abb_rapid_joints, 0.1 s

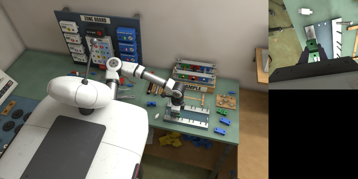R joints -19 106 94 121 78 78 -9, 555 -273 926, 0 0 -100, 100 0 0, 30. Torso joints 639. Base. Camera -185 -329 2034, 60 24 -76, 29 -95 -8
MoveAbsJ [-19.3,106.1,94.5,120.5,78.2,78.2,-9.1], vmax, fine, tool0;
g_MoveTo 29.6;
Set_torso [638.7];
Set_base [0.0,0.0,0.0];

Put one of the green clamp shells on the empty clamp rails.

MoveAbsJ [-19.1,105.4,95.6,120.6,79.3,77.5,-9.3], vmax, fine, tool0;
g_MoveTo 0.0;
